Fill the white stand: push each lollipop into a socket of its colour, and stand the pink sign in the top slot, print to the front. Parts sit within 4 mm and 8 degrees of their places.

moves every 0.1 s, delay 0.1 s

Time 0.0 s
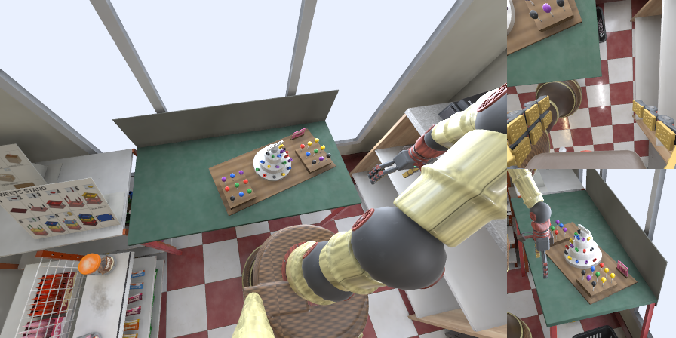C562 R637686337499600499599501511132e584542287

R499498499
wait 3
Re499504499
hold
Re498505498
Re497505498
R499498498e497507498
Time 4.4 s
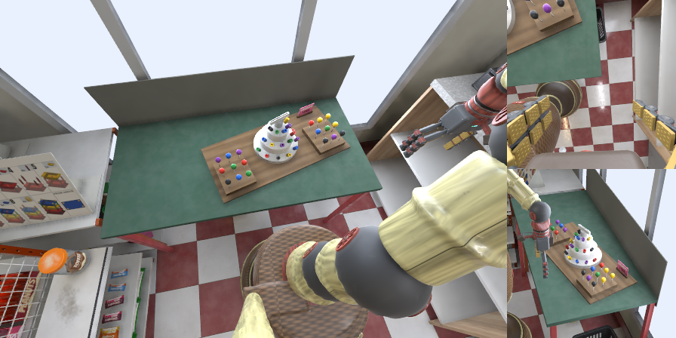C562 R637634337499600500599501511132e565528270

Re498509500
R499498498e499508499
Re499508499
Re499509499
R499499499e499509500
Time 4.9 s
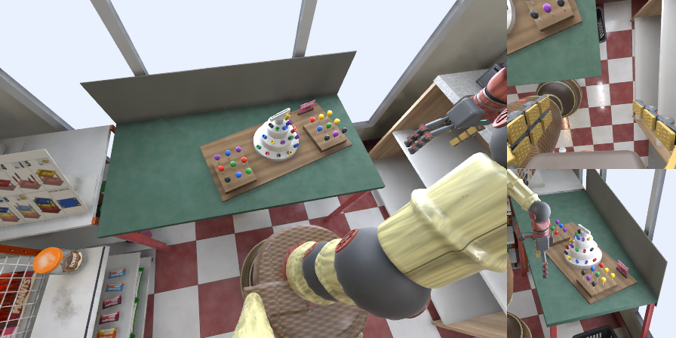C562 R637629337499600500599501511132e564527269

Re499509500
Re499509500
Re499509500
Re499509500
Re499509500
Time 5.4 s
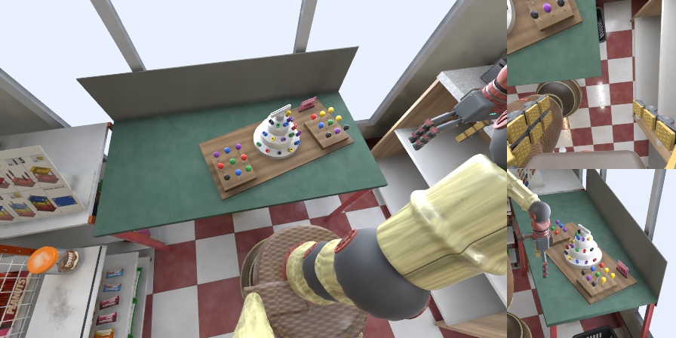C562 R637623337499600500599501511132e563527268

Re499509500
Re499509500
Re499509500
Re499509500
Re499509500
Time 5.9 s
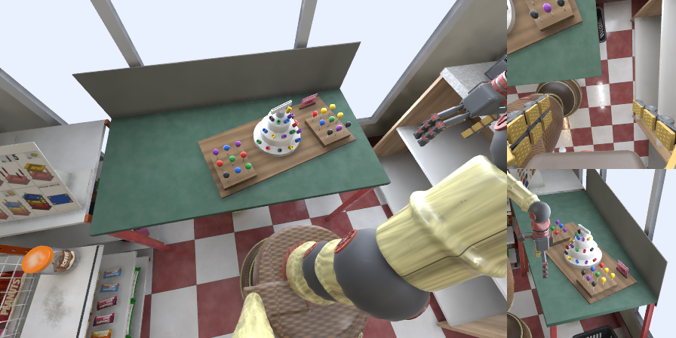C562 R637618337499600499599501511132e562526268

Re499509500
Re500509500
R499499499e500508500
Re500508500
Re500508500
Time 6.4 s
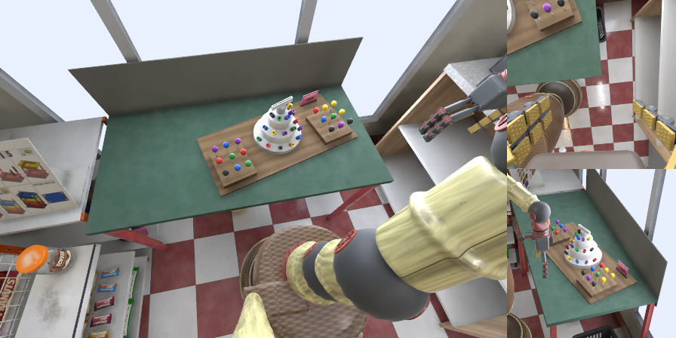C562 R637613337499600500599501511132e562526267

Re500508500
Re500508500
Re500508500
Re500508500
Re500508500
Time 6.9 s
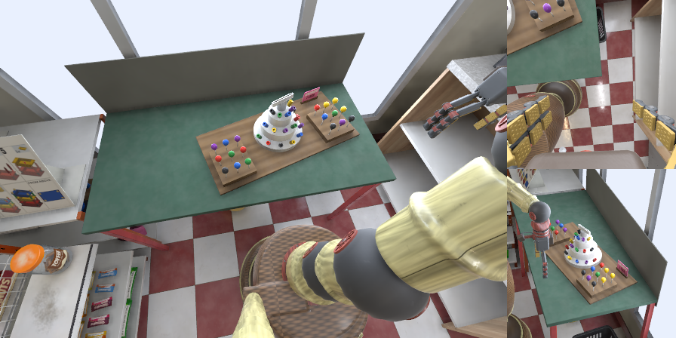C562 R637609337499600500599501511132e561526267

Re500508500
Re500508500
Re500508500
Re500508501
Re500508501
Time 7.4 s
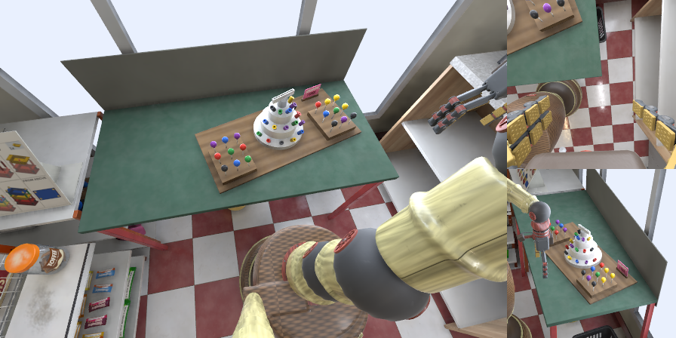C562 R637604337499600500599501511132e561525266

R499499498e500508500
Re500508500
Re500508500
Re500508501
Re501508501
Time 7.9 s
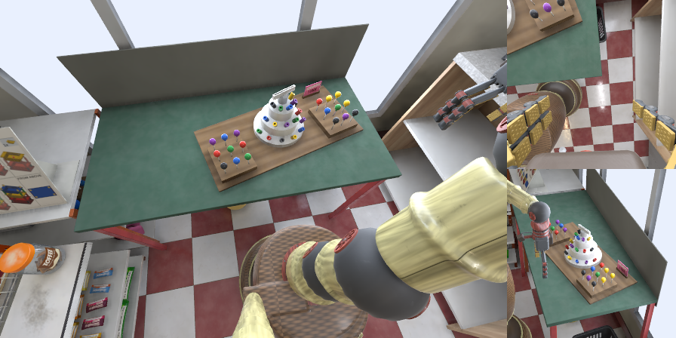C562 R637600337499600500599501511132e561525266

Re500508501
hold
Re500502501
hold
R499499499
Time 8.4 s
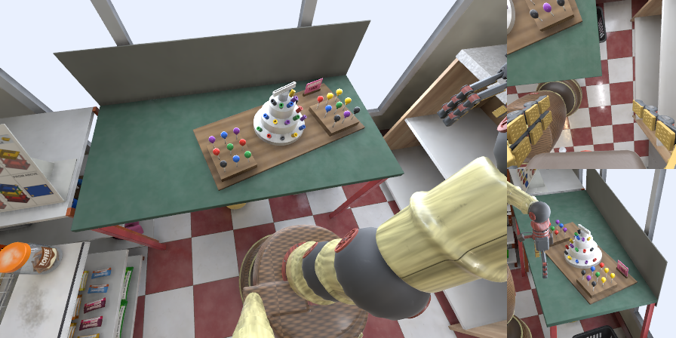C562 R637596337499600499599501511132e561525266

hold
hold
R494505510500499500460
R488511522500498500460
R483518534500497500460
R480520540500496500500
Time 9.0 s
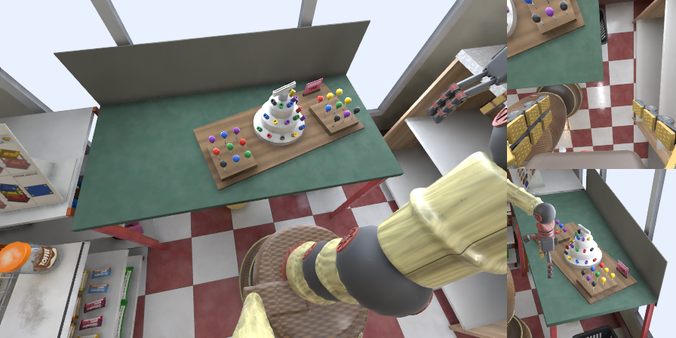C562 R634600344499600499599501513131e562525269

R479522543500495500460
R478522543500494500460
R478522543500494500460
R479521544500494500460
R479521544500495500460
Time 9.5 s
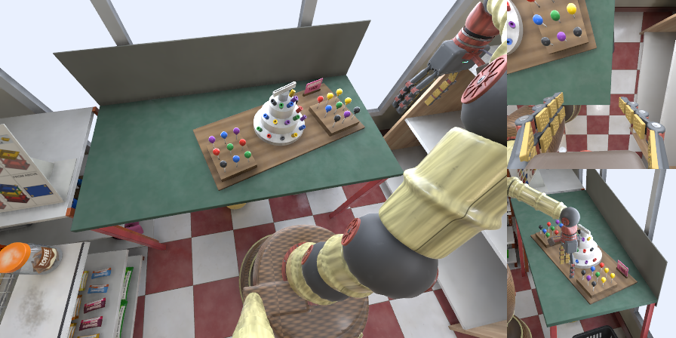C562 R623613368500600497597501522091e565530281

R478522544501495500460
R478522543501494500460
R479522543500494500466
R479523543500495500500
R479524543501495500500
